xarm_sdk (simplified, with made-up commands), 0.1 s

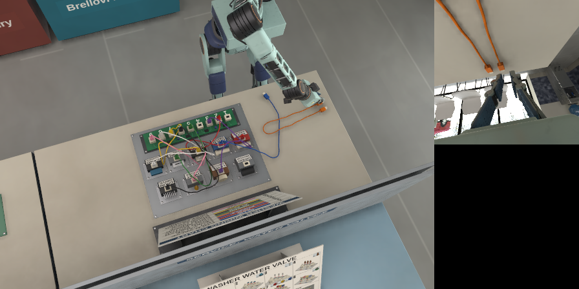R 424 205 57, -9 65 -76, -99 -14 0, 20. Base. Camera 1027 -538 1550, -34 15 -93, 34 94 3
arm.set_servo_cartesian([423.8, 204.8, 56.5, -179.8, 40.9, -81.7])
arm.set_gripper_position(124)
base.move(0.0, 0.0, 0.0)

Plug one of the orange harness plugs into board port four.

arm.set_servo_cartesian([428.0, 205.1, 51.6, -179.9, 40.9, -81.7])
